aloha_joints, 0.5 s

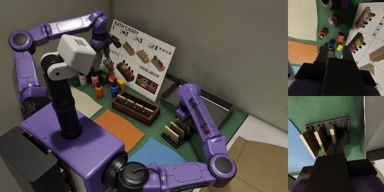R joints 82 46 103 102 -52 -122 16, 502 -178 58, 0 0 -100, 99 -14 0, 7. L joints 143 54 47 94 82 112 -98, 504 326 202, 0 0 -100, 100 -2 0, 45. Torso joints 611. Base. Camera -251 -552 1062, 55 45 -70, 63 -78 0
[2.496, 0.937, 0.826, 1.639, 1.428, 1.957, -1.717, 0.48, 1.432, 0.801, 1.792, 1.789, -0.909, -2.124, 0.278, 0.07, 0.611, 0.000, 0.000, 0.000]

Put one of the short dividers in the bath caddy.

[2.492, 0.939, 0.825, 1.642, 1.427, 1.951, -1.713, 0.48, 1.589, 0.776, 1.787, 1.754, -0.705, -2.254, 0.363, 0.00, 0.614, 0.000, 0.000, 0.000]
